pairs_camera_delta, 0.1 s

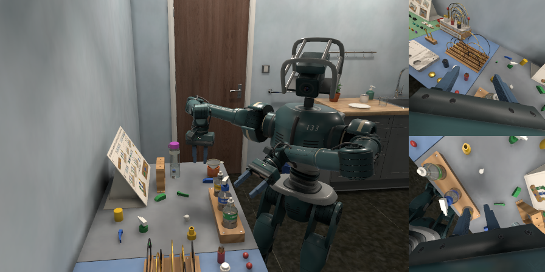R -18 101 1229, -1 95 33, -98 -7 17, 32. L 141 185 1028, -75 60 -27, -52 -28 81, 76. Base. Camera 753, 1 -94 -33

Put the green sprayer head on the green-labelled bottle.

R: position x=+0 y=-1 z=+2 rotation rx=-0.2 ry=+0.0 rz=+0.1 | L: position x=+0 y=-2 z=+2 rotation rx=-0.2 ry=+0.0 rz=+0.0 | base forward=+20 left=+13 turn_left=+2.0
